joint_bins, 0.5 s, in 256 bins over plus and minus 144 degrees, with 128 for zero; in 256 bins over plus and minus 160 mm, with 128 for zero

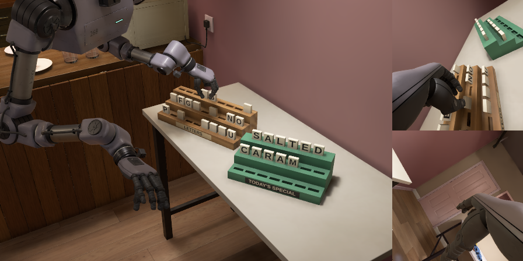R joints -22 16 126 145 50 -150, 422 -327 214, 38 -48 -79, 86 -13 49, 96, tips 15 -12 123, 26 105 124, 5 106 125, -16 106 122, -40 102 103. L joints -46 11 132 -23 -57 38, 228 364 181, -2 16 -99, -92 -39 -5, 16, tips 15 -31 124, 22 -62 125, 5 -63 126, -11 -40 66, -27 -38 59. Torso joints 645. Base. Camera 975 -1012 965, -43 74 -52, 87 48 -4

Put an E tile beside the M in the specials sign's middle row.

128 128 128 128 128 128 255 128 128 128 128 128 128 128 128 128 128 128 128 128 128 128 118 128 124 113 115 162 43 128 128 128 128 128 128 128 128 128 128 128 128 128 128 128 128 128 128 128
